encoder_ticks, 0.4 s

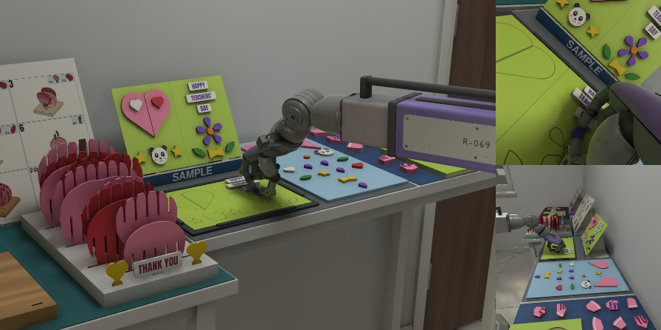R joints 0 87 79 -11 -51 18, 721 -15 1, 0 -1 -100, 97 -24 0, 2, tips 18 31 104, 18 64 104, 7 33 75, -8 30 67, -17 31 59. Torso joints 546. Base. Camera -221 1232 601, 58 -75 -33, -78 -62 2
2050,3032,79,1923,1472,2252,2,18,31,104,18,64,104,7,33,75,-8,30,67,-17,31,59,546,0,0,2048

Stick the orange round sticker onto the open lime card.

2064,3055,85,1898,1442,2300,7,18,29,104,17,67,105,7,34,79,-9,30,71,-17,32,66,546,0,0,2048
